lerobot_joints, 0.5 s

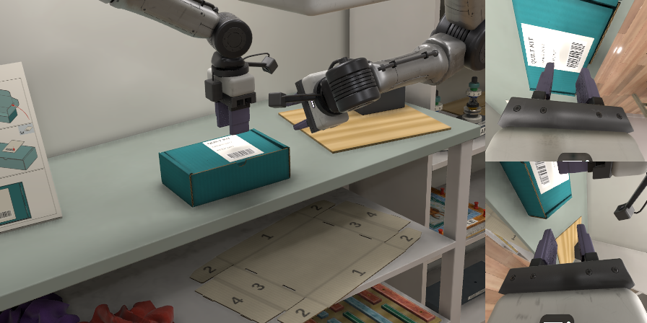R joints 18 33 -98 128 -47 -101 3, 248 -95 156, 86 -5 -50, 50 -3 87, 36. L joints 77 8 -124 103 64 -60 13, 359 -15 125, 3 0 -100, -100 6 -3, 39. Torso joints 565. Base. Camera -766 697 603, 77 -50 -39, -56 -83 -5
{"right_j1.pos": 17.8, "right_j2.pos": 32.8, "right_j3.pos": -98.5, "right_j4.pos": 127.8, "right_j5.pos": -46.8, "right_j6.pos": -101.2, "right_j7.pos": 2.9, "right_grip.pos": 38, "left_j1.pos": 77.0, "left_j2.pos": 7.6, "left_j3.pos": -123.8, "left_j4.pos": 103.1, "left_j5.pos": 64.3, "left_j6.pos": -60.2, "left_j7.pos": 13.3, "left_grip.pos": 41, "t1.pos": 565.5, "forward.pos": 0.0, "left.pos": 0.0, "turn_left.pos": 0.0}

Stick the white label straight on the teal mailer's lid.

{"right_j1.pos": 15.8, "right_j2.pos": 39.6, "right_j3.pos": -95.7, "right_j4.pos": 134.9, "right_j5.pos": -47.9, "right_j6.pos": -99.4, "right_j7.pos": 0.7, "right_grip.pos": 100, "left_j1.pos": 85.1, "left_j2.pos": 21.1, "left_j3.pos": -126.3, "left_j4.pos": 115.0, "left_j5.pos": 65.2, "left_j6.pos": -59.0, "left_j7.pos": 9.2, "left_grip.pos": 100, "t1.pos": 565.6, "forward.pos": 0.0, "left.pos": 0.1, "turn_left.pos": 0.0}
